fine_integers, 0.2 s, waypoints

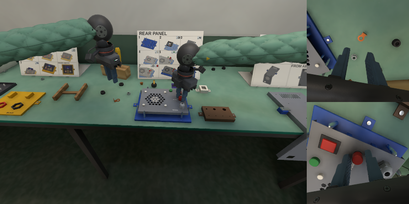R 641 -104 67, 0 -1 -100, -80 -61 0, 27. L 660 225 148, 0 0 -100, 57 82 0, 30. Base. Head 3 41. Camera 146 5 468, 75 4 -66, 5 -100 0
64085,-10408,6700,28109,-13938,52,2683,66037,22472,14840,9356,29975,-1,2999,0,0,0,524,7163

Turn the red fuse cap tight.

64101,-10399,6739,28364,-13406,55,2683,66029,22470,14832,9356,29972,-5,2999,-3,-4,-2,544,7161
